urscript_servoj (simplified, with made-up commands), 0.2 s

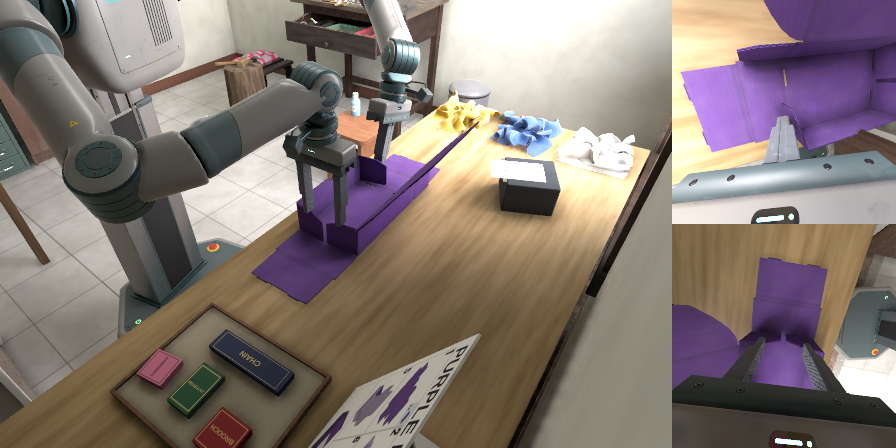R joints 65 26 -69 96 -112 101 -16, 617 -117 84, 0 0 -100, -98 19 0, 70. L joints 86 35 -108 89 102 -58 37, 632 146 42, -6 -30 -95, -18 -93 31, 0. Torso joints 734. Base. Camera 953 -718 617, -35 69 -63, 90 43 -4
right: servoj([1.1385, 0.4569, -1.2037, 1.6700, -1.9477, 1.7603, -0.2802])
right: rq_move(116)
left: servoj([1.4962, 0.6138, -1.8892, 1.5484, 1.7818, -1.0068, 0.6444])
left: rq_move(255)
set_torso([0.734])
set_base([0.000, 0.000, 0.0000])

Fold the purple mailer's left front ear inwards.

right: servoj([1.1304, 0.4570, -1.2087, 1.6644, -1.9547, 1.7501, -0.2862])
right: rq_move(115)
left: servoj([1.5009, 0.5431, -1.8980, 1.5587, 1.7531, -0.9814, 0.7359])
left: rq_move(254)
set_base([0.000, 0.000, -0.0003])
